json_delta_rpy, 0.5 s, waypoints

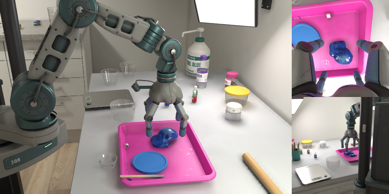R 426 385 71, 0 0 -100, 10 99 0, 129, tips 0 -74 158, 74 0 158, 0 74 158, -74 0 158. Camera 918 -335 547, -57 72 -40, 78 62 0

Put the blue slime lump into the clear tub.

{"arm": {"position": {"x": 1.0, "y": 0.5, "z": -42.7}, "rotation": {"roll": 0.1, "pitch": -0.1, "yaw": 0.0}, "grip": 0.82, "thumb": {"thumb_x": 0.0, "thumb_y": -0.9, "thumb_z": 0.0}, "index": {"index_x": 1.3, "index_y": 0.0, "index_z": -0.1}, "middle": {"middle_x": 0.0, "middle_y": 1.6, "middle_z": -0.1}, "ring": {"ring_x": -1.6, "ring_y": 0.0, "ring_z": -0.1}}}
